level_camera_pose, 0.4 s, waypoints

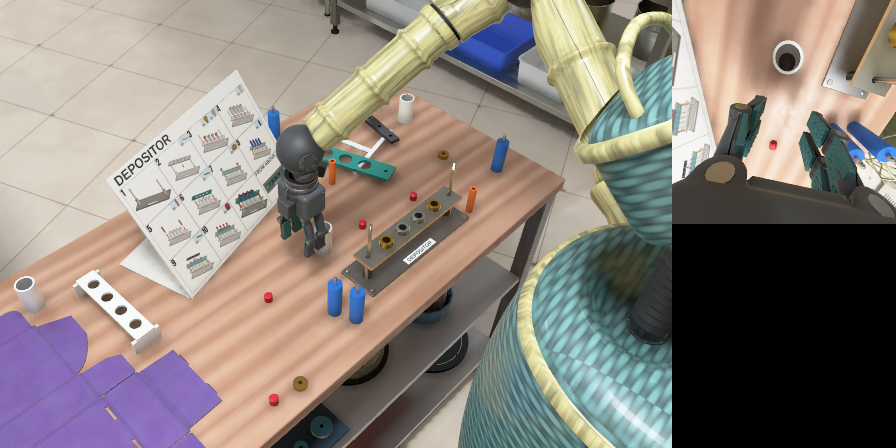R -51 994 920, 0 100 1, 71 1 -71, 56. Base. Camera 1106, 1 72 69, 100 -2 0
R487749480500600501571501429056 B500500500

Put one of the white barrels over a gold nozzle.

R491746486
